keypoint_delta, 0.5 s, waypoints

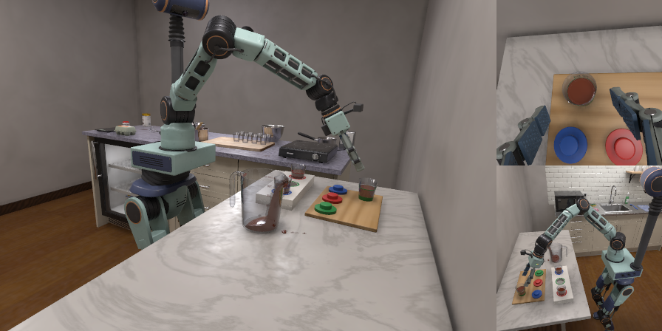R 376 213 916, 51 85 -12, -23 0 -97, 86. Base. Camera 351, 1 25 97, 100 -4 0

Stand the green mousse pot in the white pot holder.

R514501502505499495500499497 B500500500
